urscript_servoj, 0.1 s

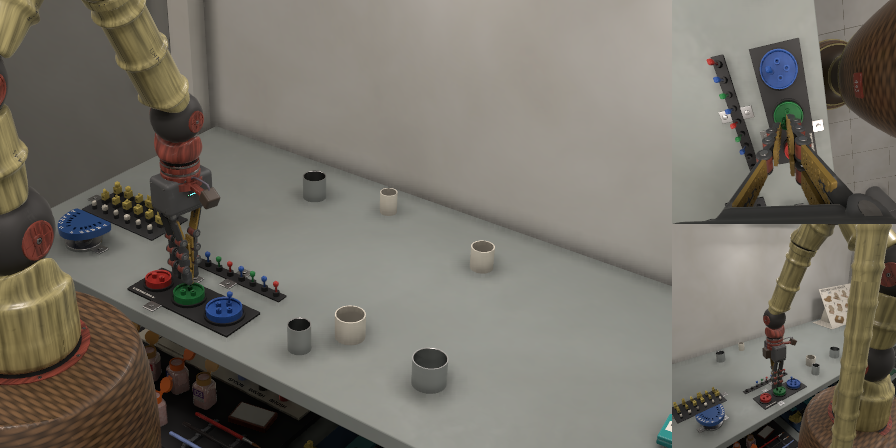R joints -3 -8 46 116 0 27 -75, 390 20 55, -1 0 -100, -98 20 1, 8. Torso joints 228. Base. Camera -763 -1096 1063, 71 50 -50, 58 -82 0
servoj([-0.0547, -0.1465, 0.7964, 2.0222, -0.0052, 0.4763, -1.3118])
rq_move(239)
set_torso([0.228])
set_base([0.000, 0.000, 0.0000])

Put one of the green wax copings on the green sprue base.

servoj([-0.0567, -0.1443, 0.7984, 2.0215, -0.0073, 0.4739, -1.3079])
rq_move(231)
